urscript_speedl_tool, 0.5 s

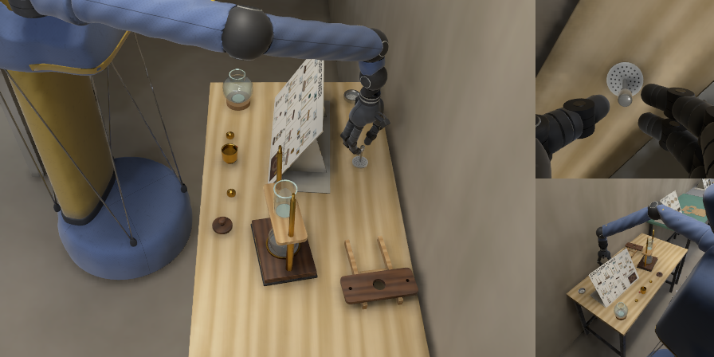R 298 1336 1307, 0 100 0, -84 0 -55, 28, tips 0 -26 177, 15 25 178, -15 25 178. Base. Camera 1421, 0 75 66, 100 -1 0

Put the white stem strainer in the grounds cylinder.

speedl(in_tool([0.000, 0.000, 0.000, 0.00, 0.00, 0.00]), a=5)
rq_move(240)
set_thumb([0.000, 0.023, 0.000])
set_index([0.000, -0.019, 0.000])
set_middle([0.000, -0.019, 0.000])
set_base([0.000, 0.000, 0.000])
